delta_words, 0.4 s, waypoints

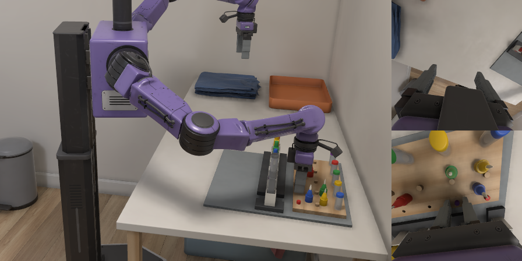R 333 666 1213, -1 100 0, -21 0 -98, 29. L 199 404 1794, 0 100 0, 11 0 -99, 94. Base. Camera 1506, 1 38 92, 100 -4 0

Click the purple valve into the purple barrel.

R down 3 tipaway 0 L left 1 up 1 B500500500
